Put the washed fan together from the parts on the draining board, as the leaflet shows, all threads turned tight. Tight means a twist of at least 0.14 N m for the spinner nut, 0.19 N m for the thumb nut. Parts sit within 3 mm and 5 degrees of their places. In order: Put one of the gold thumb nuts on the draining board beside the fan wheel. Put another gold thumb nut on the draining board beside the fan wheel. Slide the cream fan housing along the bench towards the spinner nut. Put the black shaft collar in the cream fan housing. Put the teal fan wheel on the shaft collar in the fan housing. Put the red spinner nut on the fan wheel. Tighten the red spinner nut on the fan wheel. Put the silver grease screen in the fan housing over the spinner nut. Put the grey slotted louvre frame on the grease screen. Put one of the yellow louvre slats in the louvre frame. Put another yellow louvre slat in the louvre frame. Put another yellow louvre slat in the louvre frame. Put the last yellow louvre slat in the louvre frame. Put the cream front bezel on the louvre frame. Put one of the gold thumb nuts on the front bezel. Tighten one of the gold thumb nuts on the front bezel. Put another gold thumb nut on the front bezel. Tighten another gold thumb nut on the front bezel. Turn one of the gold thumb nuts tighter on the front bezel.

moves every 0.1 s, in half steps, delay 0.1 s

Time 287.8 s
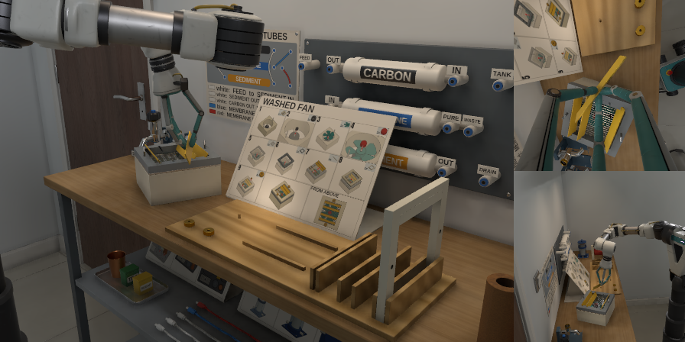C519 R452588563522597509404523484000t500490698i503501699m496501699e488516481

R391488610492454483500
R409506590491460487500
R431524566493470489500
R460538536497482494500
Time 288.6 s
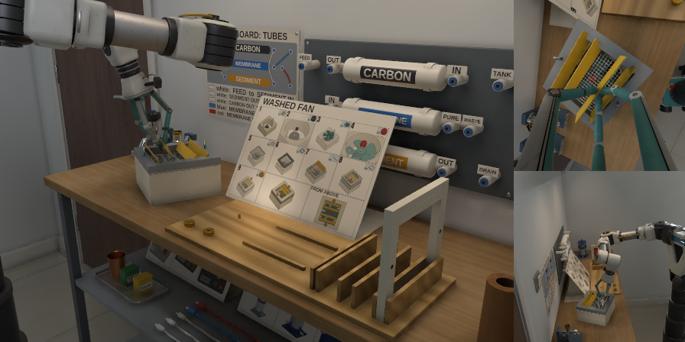C519 R432594584529595510417530453000t500490698i503501699m496501699e476521516

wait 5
R498498498
hold
hold
R498500498500498500500
R498502500
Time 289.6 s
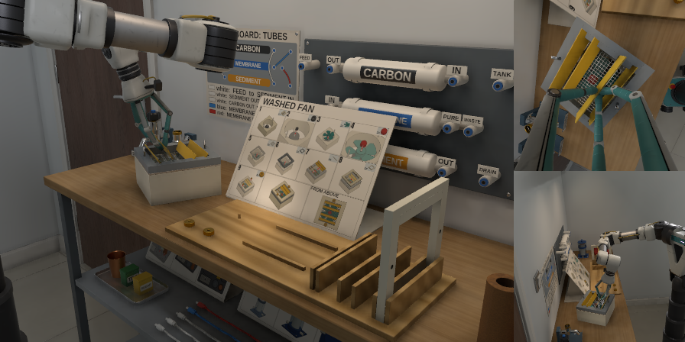C519 R433595584529595511417531454000t500490698i503501699m496501699e476521516

R498504500
R498504500
hold
hold
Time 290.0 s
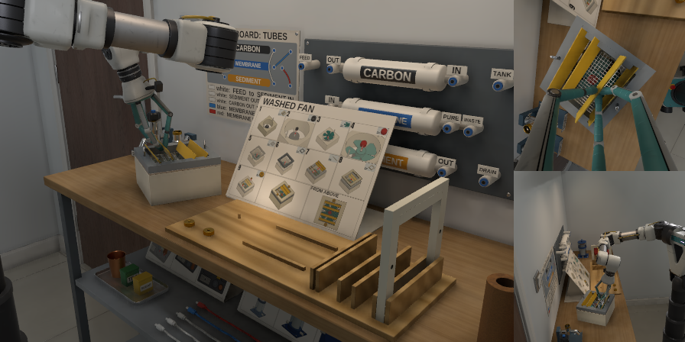C519 R433596584529595511417530453000t500490698i503501699m496501699e476522515

hold
R496500500500500498500t500509497i483491492m517492492
R496502500t500508497i485492493m515493493
R494504499t500507498i486492494m514494494
R496506500t500506498i487493494
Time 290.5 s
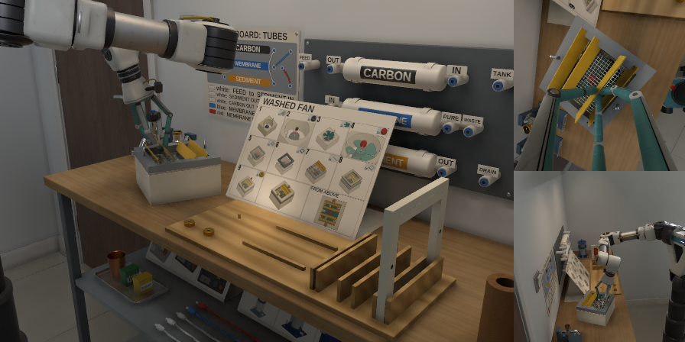C519 R433596584529595511417531453000t500490698i503501699m496500699e476522516

R498508500m513495495
R500508500
R500508500t500506498i488494495m512495495
R502508500
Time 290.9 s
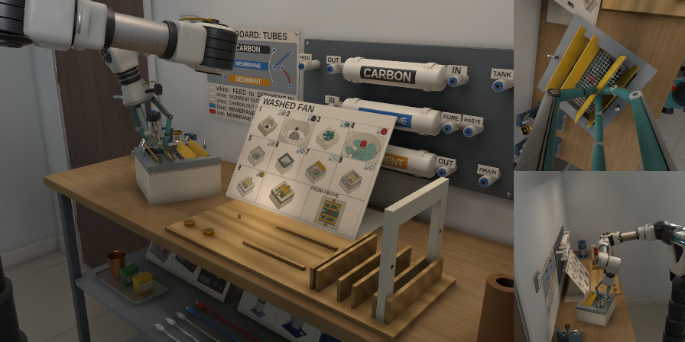C519 R433598585529595511417531453000t500489698i504501699m495501699e475523516

R502508500
R502506500t500505499
R500504500
hold
